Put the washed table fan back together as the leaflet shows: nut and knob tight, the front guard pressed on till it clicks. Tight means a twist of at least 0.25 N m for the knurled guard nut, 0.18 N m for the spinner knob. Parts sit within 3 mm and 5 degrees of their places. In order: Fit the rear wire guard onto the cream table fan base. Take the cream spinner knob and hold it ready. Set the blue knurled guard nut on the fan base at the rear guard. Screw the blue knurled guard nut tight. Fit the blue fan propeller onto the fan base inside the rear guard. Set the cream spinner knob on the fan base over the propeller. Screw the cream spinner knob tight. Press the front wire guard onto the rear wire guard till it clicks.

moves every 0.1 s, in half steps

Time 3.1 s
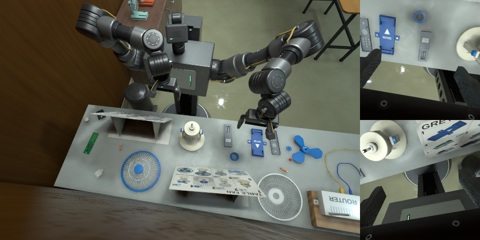C565 R474677363500600500402500520110e415603396 L571683323500600500402500520110e602615378

hold
R500496500 L500496500
R500488500e500488500 L500488500e500488500
R500478500e500476500 L500476500e500476500
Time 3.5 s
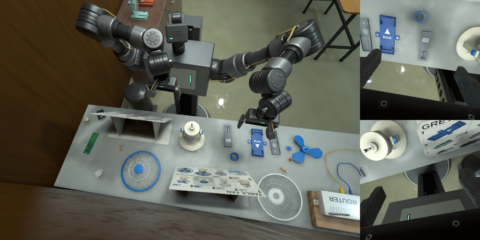C565 R475676362500600500402500520110e415602397 L571682323500600500402500520110e602614378

R499466501e499464499 L500466500e501464499
R499456501e500458500 L499456501e500458500
R500444500e503452506 L499444501e494450503
R500446500e503452506 L500446500e494450503
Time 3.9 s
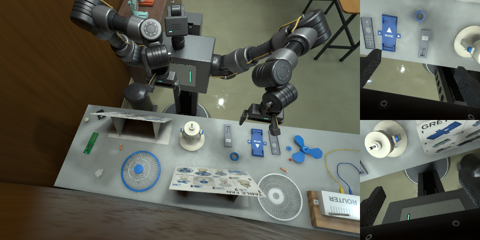C565 R475666362500600500402500521110e415594397 L571672323500600500402500520110e602606378

R500448500e501452504 L500448500e496452501
R500456500e500454500 L500456500e501456499
R500456500e499456499 L500456500e501456499
R500456500e500456500 L500456500e500456500
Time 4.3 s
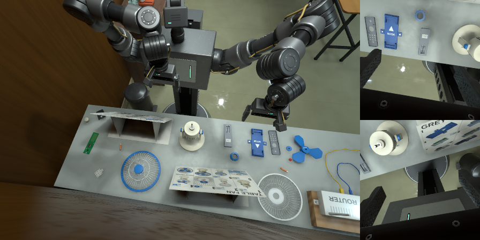C565 R474658363500600500402500521110e415585397 L571664323500600500402500520110e601596379

R500456500e500456500 L499456501e500456500
R499456501e500456500 L499456501e500456500
R499454501e500456500 L499454501e500454500
R500456500e499456499 L500456500e500456500
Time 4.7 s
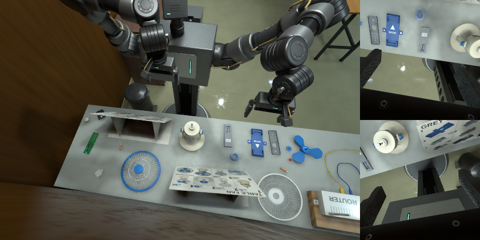C565 R474649363500600500402500520110e415576397 L571655323500600500402500520110e601587379

R500458500e500456500 L500458500e500456500
R500458500e500456500 L500458500e500456500
R500454500e501454501 L500454500e500454500
R500452500e500454500 L500452500e500454500
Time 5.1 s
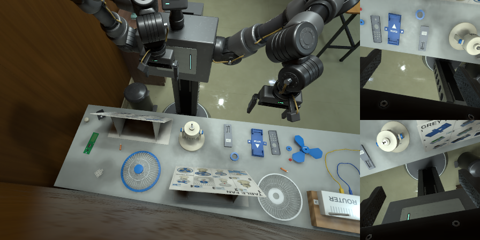C565 R475639362500600500402500521110e416567397 L571645323500600500402500520110e601578379

R499456501e499456499 L500456500e501456499
R499456501e499456499 L500456500e501456499
R500458500e499456499 L500458500e501456499
R500462500e500458494 L500462500e504458499
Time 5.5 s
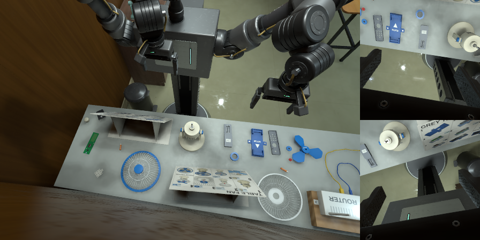C565 R474630363500600500402500521110e415558397 L571636323500600500402500520110e601569379

R500472500e497464492 L499472501e507466496
R500486500e497480494 L499484501
hold
hold
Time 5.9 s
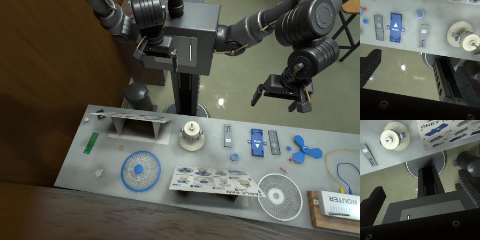C565 R474628363500600500402500520110e415554396 L571633323500600500402500520110e602565378

hold
L500498500
hold
hold
L504500499
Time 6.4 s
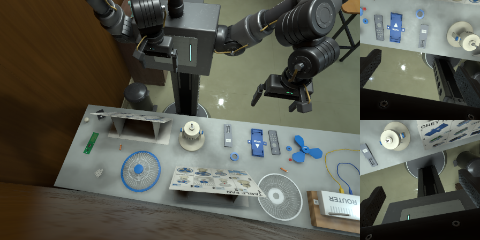C565 R474628363500600500402500521110e415554396 L571633323500600500402500520110e602565378

L511502497497498500500
L524502495496498501500
L535504495493496502500e522506518
L548506493492494503500e526508525
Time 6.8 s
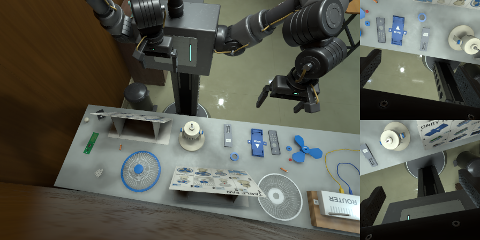C565 R474628362500600500402500521110e415554396 L576634321499600497402500518110e605566380

L561510492490492502500e533514529
L572514492489492503500e540522530
L580520491487492502500e547528535
L590528493486492503500e552534539
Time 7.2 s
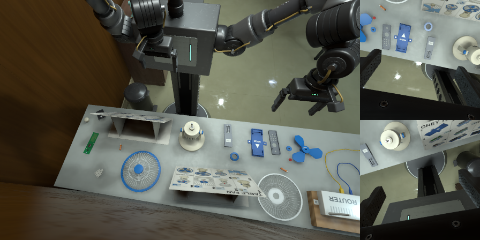C565 R474628362500600500402500521110e415554396 L591637320497599489401499513110e613570386

L596538495486490503500e556542540
L600548500486490503500e557550541
L600560502487490502500e559556540
L602574504487492502500e560566539
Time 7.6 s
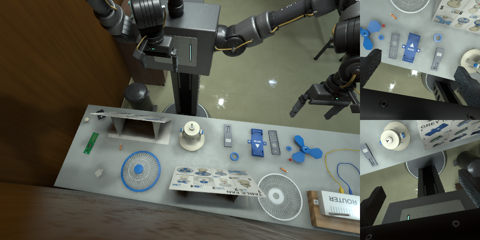C565 R475628363500600500402500521110e415554396 L610648319495598480400497507110e624580394

L595588505490492502500e559574534
L586602506490494502500e556582529
L576614504492496500500
L562624505494500500500
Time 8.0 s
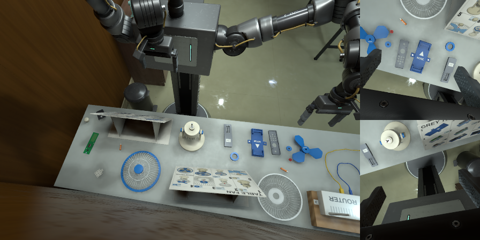C565 R475628363500600500402500520110e415554396 L627669320494596473400495504110e636596400

L545634502496504499500e542600502
L528642497497506497500e538604495
L508646491499510496500e531606485
L493642487500514494500e521600473
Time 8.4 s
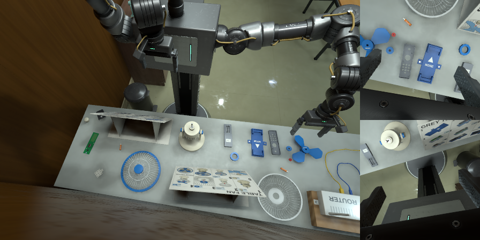C565 R475628363500600500402500520110e415554396 L632697319494596472401496509110e643616399

L477640483500518492500e514596466
L463632478500522489500e506594453
L453622474501524487500e499582446
L446610470500526486500e489570439
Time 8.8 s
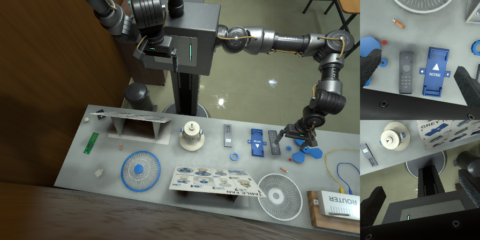C565 R475628363500600500402500520110e415554396 L625722314496596473403503524110e645635390

L443600470500528483500e486566439
Re499500499 L440586467498532479500e480556434
L443572467497532477500e476542430
L446558461495534476500e472530428
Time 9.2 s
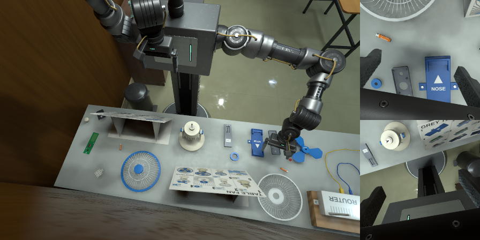C565 R475628363500600500402500521110e415554396 L613739308503596472412516544110e641646377

L448548461497534475500e469526428
L460536464497532475500e468514433
L465526464495530473500e468506436
L475514465492528473500e469500445
